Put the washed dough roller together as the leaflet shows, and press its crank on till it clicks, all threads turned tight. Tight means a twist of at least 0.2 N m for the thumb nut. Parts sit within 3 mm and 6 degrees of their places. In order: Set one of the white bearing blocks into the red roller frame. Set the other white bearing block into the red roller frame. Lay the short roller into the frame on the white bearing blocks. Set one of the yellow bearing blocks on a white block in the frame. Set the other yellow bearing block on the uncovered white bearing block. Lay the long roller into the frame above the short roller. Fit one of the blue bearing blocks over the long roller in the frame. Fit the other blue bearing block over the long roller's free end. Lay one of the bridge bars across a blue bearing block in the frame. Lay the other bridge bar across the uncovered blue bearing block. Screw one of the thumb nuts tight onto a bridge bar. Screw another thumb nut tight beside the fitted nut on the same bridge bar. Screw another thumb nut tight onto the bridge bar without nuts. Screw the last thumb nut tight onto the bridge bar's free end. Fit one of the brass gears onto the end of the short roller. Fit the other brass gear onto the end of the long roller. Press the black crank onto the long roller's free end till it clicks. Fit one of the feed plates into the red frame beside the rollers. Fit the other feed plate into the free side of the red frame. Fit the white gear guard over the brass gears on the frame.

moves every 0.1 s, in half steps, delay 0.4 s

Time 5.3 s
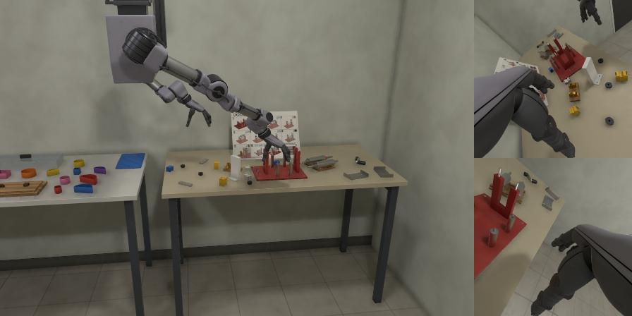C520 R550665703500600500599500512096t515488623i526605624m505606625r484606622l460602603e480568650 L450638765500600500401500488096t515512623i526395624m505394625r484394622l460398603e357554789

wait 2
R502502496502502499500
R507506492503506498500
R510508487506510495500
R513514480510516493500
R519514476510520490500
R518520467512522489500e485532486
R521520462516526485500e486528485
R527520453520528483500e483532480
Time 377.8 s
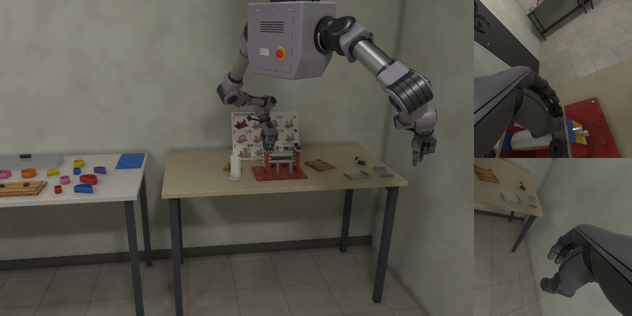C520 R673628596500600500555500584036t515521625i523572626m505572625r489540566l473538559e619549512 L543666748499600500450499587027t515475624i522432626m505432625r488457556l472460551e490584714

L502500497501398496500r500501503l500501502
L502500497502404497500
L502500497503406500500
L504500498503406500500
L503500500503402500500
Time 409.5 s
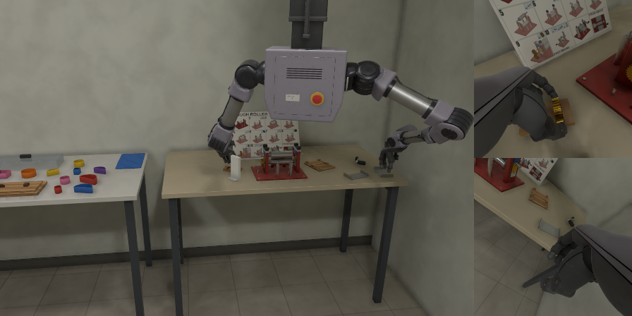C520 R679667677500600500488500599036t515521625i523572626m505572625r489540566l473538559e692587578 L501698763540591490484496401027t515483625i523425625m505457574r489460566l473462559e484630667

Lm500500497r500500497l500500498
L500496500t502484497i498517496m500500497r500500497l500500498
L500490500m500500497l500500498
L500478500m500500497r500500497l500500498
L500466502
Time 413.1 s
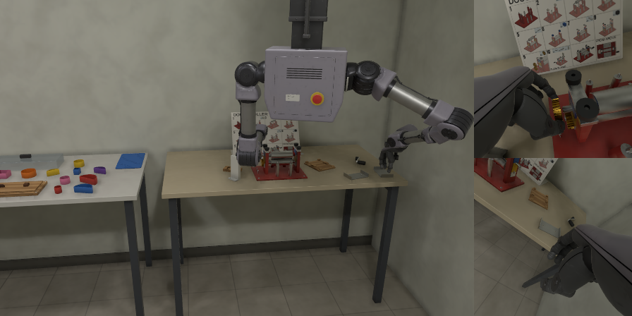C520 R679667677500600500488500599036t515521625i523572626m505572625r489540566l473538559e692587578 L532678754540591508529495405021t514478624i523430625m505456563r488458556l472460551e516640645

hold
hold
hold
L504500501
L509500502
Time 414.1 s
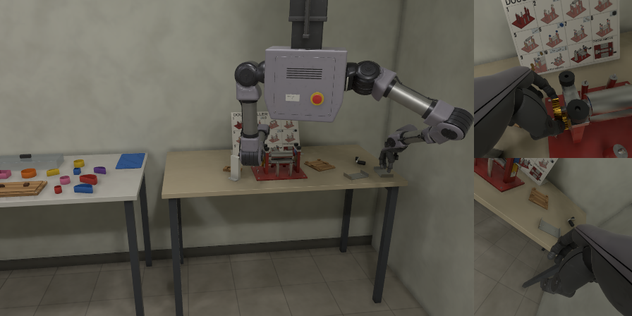C520 R679667677500600500488500599036t515521625i523572626m505572625r489540566l473538559e692587578 L535678754540591508529495405021t514478624i523430625m505456563r488458556l472460551e519640645

L500500500t502492498i499508498
Lt500499500i500501500
Lt500501500i500499500
hold
Li500499500
Lt500501500i500499500
Lt500505500i500495500m500500501
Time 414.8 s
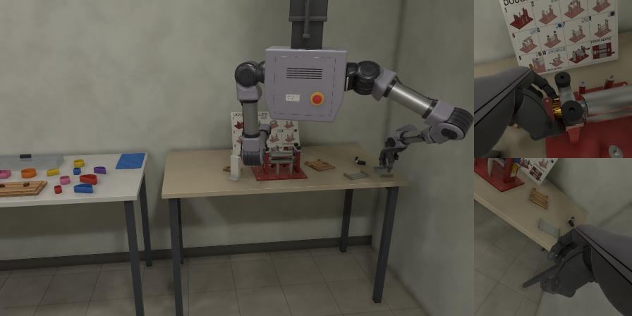C520 R679667677500600500488500599036t515521625i523572626m505572625r489540566l473538559e692587578 L537678754540591508529495405023t514480624i523429626m505456563r488458556l472460551e520640645

L498498500t501506500i501494500m500501505r500501504l500501504
L494484499t501504500m500500506r500501505l501502505
L487466499m500500506r500501505l501502505
L476446493500504502500m500500506r500501505l500501505
L463436484499510504500r500501504
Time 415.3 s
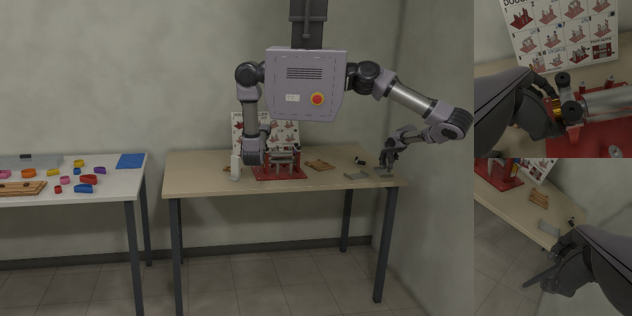C520 R679667677500600500488500599036t515521625i523572626m505572625r489540566l473538559e692587578 L537677754540591508529495405028t514483624i523425626m505456564r488458557l472460551e520640645

L445446465498524511500r500501503
L426466447498538519500m500500501
L417488433499550525500r500500501
L416498429502558526500
L421504432504560526500
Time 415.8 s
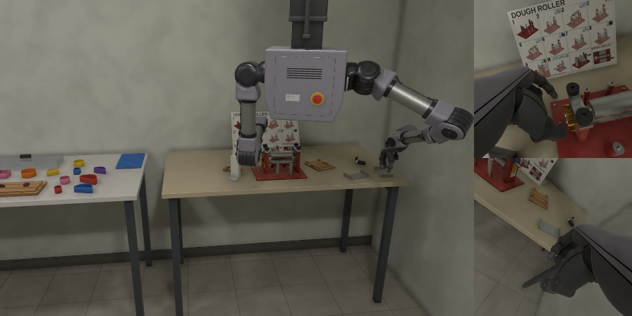C520 R679667677500600500488500599036t515521625i523572626m505572625r489540566l473538559e692587578 L531666752538592506525496403032t515486624i523421626m505456573r489460565l473463559e515640646

L421506432506560527500
L421510432510556524500
R500500500 L421512432511550520500
L433510441507538515500
L449508456504526509500
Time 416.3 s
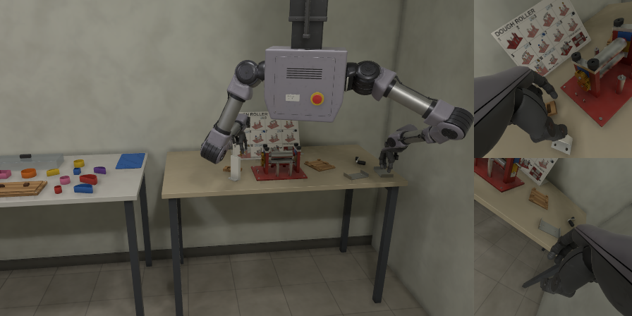C520 R679667677500600500488500599036t515521625i523572626m505572625r489540566l473538559e693587578 L510664735516599495480499402032t515486624i523421626m505456574r489460566l473463559e478632637

L467506471503514503500
L480504482502508502500
L492502490
L497502497
hold
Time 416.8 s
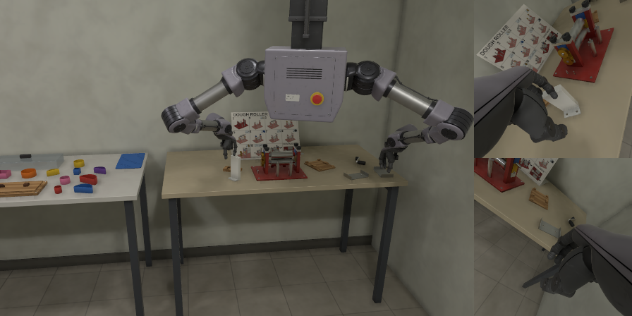C520 R679667677500600500488500599036t515521625i523572626m505572625r489540566l473538559e692587578 L493666720500600500448500415032t515486624i523421626m505456574r489460566l473463559e441597633

hold
B501500501
B507501506
B519504518
B534507531
B547510543
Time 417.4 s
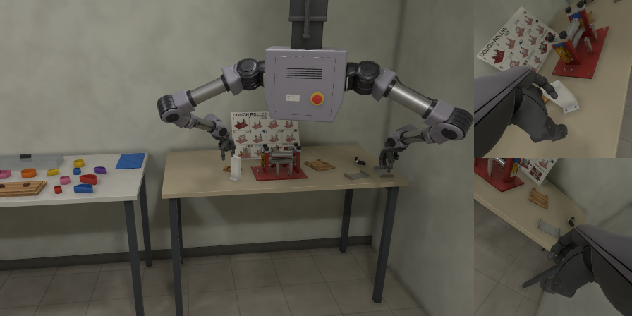C520 R679667677500600500488500599036t515521625i523572626m505572625r489540566l473538559e692587578 L491667719500600500446500416032t515486624i523421626m505456574r489460566l473463559e435587636

B556512551
B562515558
B563515558
B561514557
B556512552
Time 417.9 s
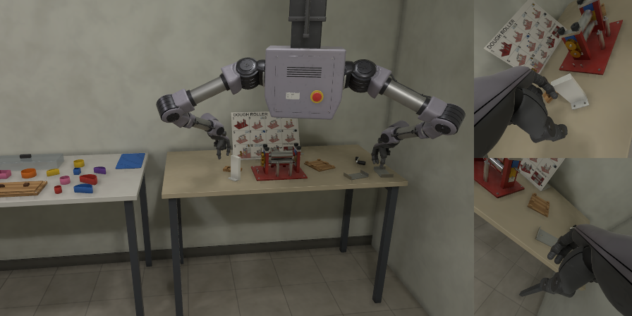C520 R674667697500600500480500598036t515521625i523572626m505572625r489540566l473538559e695588599 L484667725500600501453500412032t515486624i523421626m505456574r489460566l473463559e435587638

B547510543
B534507531
B521505520
hold
hold
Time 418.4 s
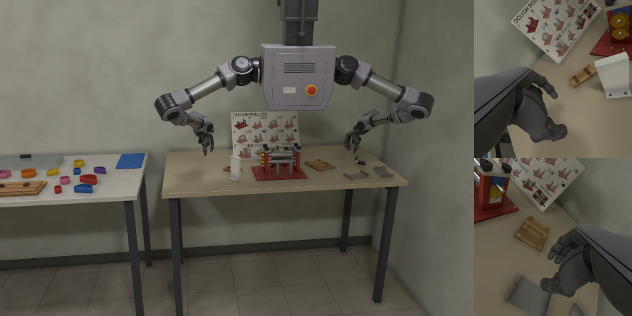C520 R655666750500600500461500592036t515521625i523572626m505572625r489540566l473538559e695588658 L463667738500600501471500404032t515486624i523421626m505456574r489460566l473463559e432587643

hold
hold
hold
hold
R518506516500508502500i500501500
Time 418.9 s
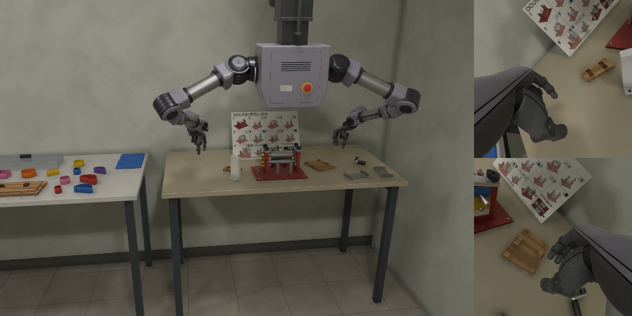C520 R646667764500600500455500589036t515521625i523572626m505572625r489540566l473538559e693587676 L455667741500600500477500403032t515486624i523421626m505456574r489460566l473463559e431587644

R538512537500518504500t500499500m500501500
R557520559497532506500i500501500
R570524571497546508500i500501500
R574526573497556512500
R572526571499562512500
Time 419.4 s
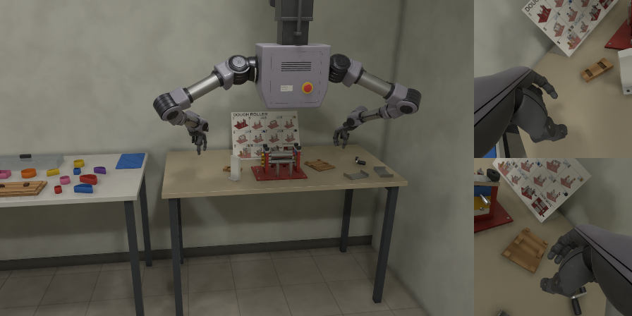C520 R648667765499600500457500590036t515521625i523572626m505572625r489540566l473538559e692588676 L455667741500600500477500403032t515486624i523421626m505456574r489460566l473463559e431587644

R570528569501566512500
R567530564503566510500
R567532564505566511500
R569536567505564511500
R571546567505562509500
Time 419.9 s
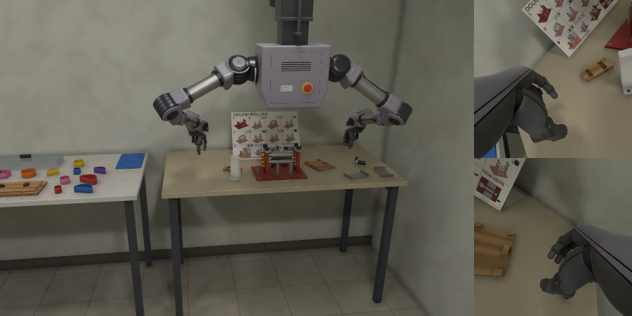C520 R664673782490600499496500600038t515521625i523573626m505573625r489540566l473538559e684604680 L455667741500600500477500403032t515486624i523421626m505456574r489460566l473463559e431587644

R567552564505554507500
R547554546506538503500
R525550525504524500500
R509538509
R504524502
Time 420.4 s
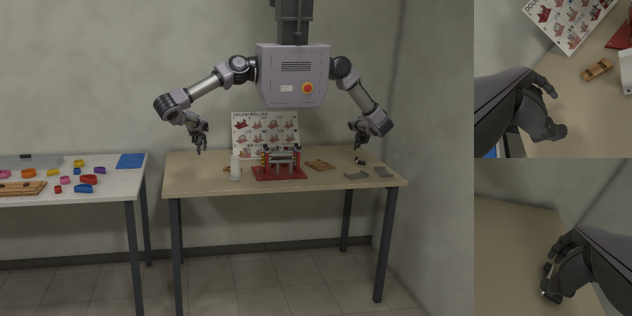C520 R682682800481598510550501586038t515521625i523573626m505573625r489540566l473538559e669620693 L455667741500600500477500403032t515486624i523421626m505456574r489460566l473463559e431587644

R502510500500502498500
hold
hold
hold
hold
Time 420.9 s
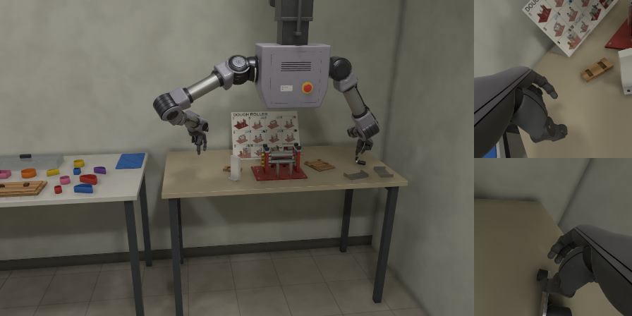C520 R688692806481597516566500575038t515521625i523573626m505573625r489540566l473538559e660626703 L455667741500600500477500403032t515486624i523421626m505456574r489460566l473463559e431587644

hold
R502500500
hold
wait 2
R500514500
R500528500
